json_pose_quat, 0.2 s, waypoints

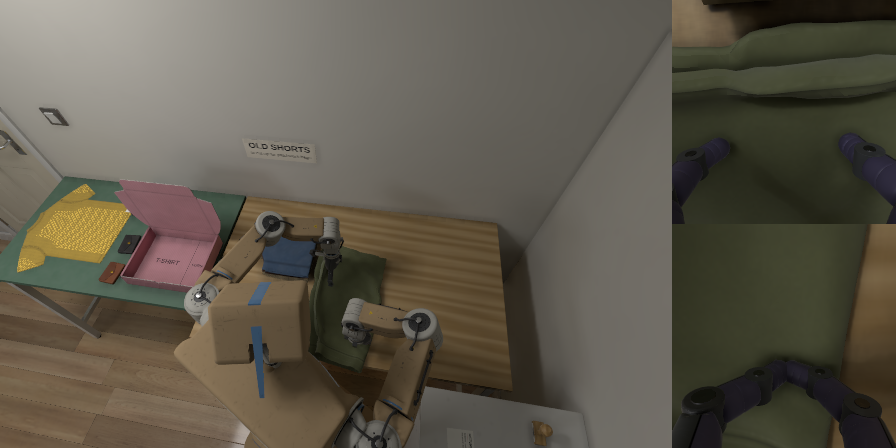R 306 -33 818, 15 6 -99, 38 -92 0, 0, tips 0 -4 144, 0 6 145. L 468 203 829, -1 0 -100, 90 43 -1, 80, tips 0 49 146, 0 -48 147. Base. Camera -75 -302 2144, 45 39 -80, 61 -79 -5
{"right": {"position": [0.306, -0.033, 0.818], "rotation": [0.016, -0.977, -0.194, -0.082], "gripper": 0.000, "thumb": [0.000, -0.004, 0.144], "index": [0.000, 0.006, 0.145]}, "left": {"position": [0.468, 0.203, 0.829], "rotation": [0.002, -0.532, -0.847, 0.004], "gripper": 0.080, "thumb": [0.000, 0.049, 0.146], "index": [0.000, -0.048, 0.147]}, "base": [0.000, 0.000, 0.000]}

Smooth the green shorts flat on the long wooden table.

{"right": {"position": [0.306, -0.033, 0.817], "rotation": [0.017, -0.977, -0.194, -0.082], "thumb": [0.000, 0.023, 0.126], "index": [0.000, -0.034, 0.114]}, "left": {"position": [0.464, 0.211, 0.826], "rotation": [0.001, -0.532, -0.847, 0.004], "gripper": 0.081, "thumb": [0.000, 0.048, 0.146]}}
